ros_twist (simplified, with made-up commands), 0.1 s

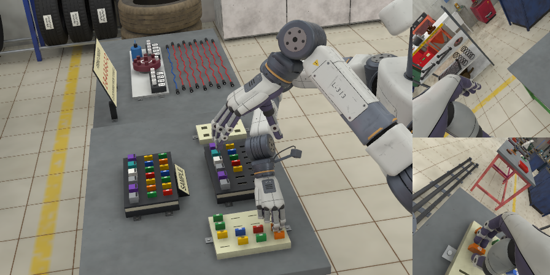R 416 -14 895, 0 0 -100, -11 99 0, 16, tips 15 31 124, 24 62 125, 7 62 125, -10 40 66, -21 39 59. L 500 303 1366, 0 0 -100, -100 0 0, 96, tips 15 12 123, 21 -106 124, 4 -106 125, -13 -107 122, -28 -104 102. Base. Camera 563 1287 1922, 2 -87 -49, -100 2 -8

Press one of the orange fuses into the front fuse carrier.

right_twist: {linear: {x: 0.000, y: 0.000, z: 0.000}, angular: {x: 0.00, y: 0.00, z: 0.00}}
right_gripper: {position: 0.008}
right_thumb: {thumb_x: -0.001, thumb_y: 0.020, thumb_z: 0.000}
right_index: {index_x: 0.000, index_y: -0.020, index_z: 0.000}
right_middle: {middle_x: 0.000, middle_y: -0.025, middle_z: 0.000}
right_ring: {ring_x: 0.000, ring_y: 0.000, ring_z: 0.000}
right_little: {little_x: 0.000, little_y: 0.000, little_z: 0.000}
left_twist: {linear: {x: 0.000, y: 0.000, z: 0.000}, angular: {x: 0.00, y: 0.00, z: 0.00}}
left_gripper: {position: 0.096}
left_thumb: {thumb_x: 0.000, thumb_y: 0.000, thumb_z: 0.000}
left_index: {index_x: 0.000, index_y: 0.000, index_z: 0.000}
left_middle: {middle_x: 0.000, middle_y: 0.000, middle_z: 0.000}
left_ring: {ring_x: 0.000, ring_y: 0.000, ring_z: 0.000}
left_little: {little_x: 0.000, little_y: 0.000, little_z: 0.000}
cmd_vel: {linear: {x: 0.000, y: 0.000}, angular: {z: 0.00}}
